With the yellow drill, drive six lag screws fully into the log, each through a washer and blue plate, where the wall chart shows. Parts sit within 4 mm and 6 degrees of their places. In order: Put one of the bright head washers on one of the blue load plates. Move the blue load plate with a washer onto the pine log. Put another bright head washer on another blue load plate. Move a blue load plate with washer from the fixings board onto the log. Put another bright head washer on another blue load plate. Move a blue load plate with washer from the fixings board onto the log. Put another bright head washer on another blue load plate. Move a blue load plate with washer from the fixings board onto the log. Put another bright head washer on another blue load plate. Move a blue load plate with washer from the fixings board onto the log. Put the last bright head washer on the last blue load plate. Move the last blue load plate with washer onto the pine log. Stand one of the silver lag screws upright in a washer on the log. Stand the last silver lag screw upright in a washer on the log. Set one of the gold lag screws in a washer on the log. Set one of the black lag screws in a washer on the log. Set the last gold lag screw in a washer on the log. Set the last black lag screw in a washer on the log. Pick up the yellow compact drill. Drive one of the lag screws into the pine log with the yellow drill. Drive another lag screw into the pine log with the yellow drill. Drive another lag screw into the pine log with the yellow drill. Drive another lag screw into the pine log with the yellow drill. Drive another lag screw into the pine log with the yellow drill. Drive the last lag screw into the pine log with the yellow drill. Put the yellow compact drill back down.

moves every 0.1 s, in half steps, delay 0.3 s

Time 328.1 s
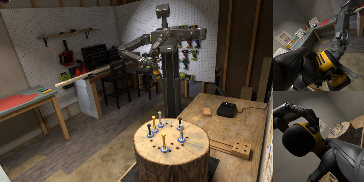C523 R539588606598502480480510403080t514474595i520610592m504611599r488607595l471596580e456566694 L530571604499598518600500509047t511490605i518431606m503430606r490430602l477417588e627540610

Rt504501501
Rt509567502i499462511m500451503r502454506l504465510
Rt509593471i498431494m501423475r504425481l509438494
Rt506584467i497430463m501432453r504432453l510440465
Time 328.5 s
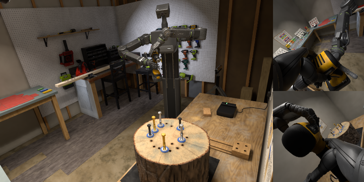C523 R539588606598502480480510403080t518474596i520610592m504611599r488607595l471596580e456566694 L530571604499598518600500509047t512490605i518431606m503430606r490430602l477417588e627540610

Rt508571464i498458447m501468452r502466450l502465455
Rt515578466i499481454m501487461r502484455l500478456
Rt509575465i499483454m500492464r501493459l503481455
Rt496548466i499485456m500497466r501499465l503486462
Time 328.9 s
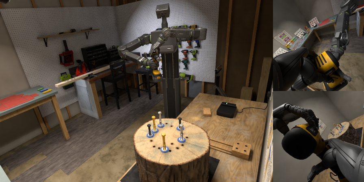C523 R539588606598502480479510403050t513487598i519556591m504545585r490545588l479556583e456566694 L530571604499598518600500509047t512491605i518431606m503431605r490430602l477417588e627540610

Rt495537471m500500469r500502469l503491466 Lr500505499
Rt496535475i499488459m499500468r500503469
Rt496535476i499488458m499500467r500503468
Rt497533479i498485464
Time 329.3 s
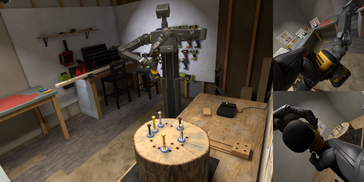C523 R538588607598500478478508403000t530533590i518550585m505536575r492532571l479543571e456567695 L530571604497598518599501511047t515490605i516430605m502431605r489432602l477417588e627540610

Ri500487489r500503467
Ri500494501
hold
Ri501494501
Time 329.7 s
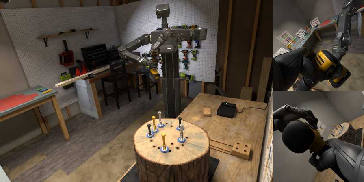C523 R538588606597500478478508403000t529532587i518550585m504536576r492531572l478544571e456567695 L530571604497598518599501511047t515490605i516430605m502431605r489432602l476417588e628540610

Ri501494501
Rt497533481i501494501
hold
hold
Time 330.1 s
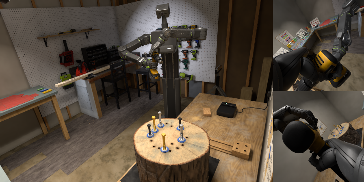C523 R538588606597500478478508403000t529532587i519554590m504536576r492531572l478543571e456567695 L530571604497598518599501511047t515490605i516430605m502431605r489433602l476417588e628540610

hold
hold
hold
Ri499508500
